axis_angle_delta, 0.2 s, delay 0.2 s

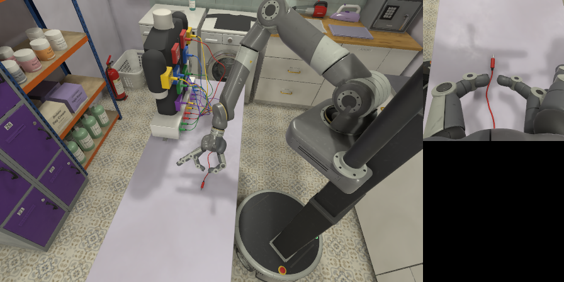R 324 384 56, -33 53 -78, 73 66 14, 13, tips 0 -20 158, 30 124 157, 0 17 160, -30 122 159. Base. Camera -99 689 887, 51 -39 -76, -58 -81 3

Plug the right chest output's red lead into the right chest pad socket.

position: 0.1 1.1 -0.4; rotation: 0.59 -0.80 0.14 0.3; gripper: 1.4; thumb: 0.0 0.0 0.0; index: 0.0 0.0 0.0; middle: 0.0 0.1 0.0; ring: 0.0 0.3 -0.3
base: 0.0 0.0 0.0
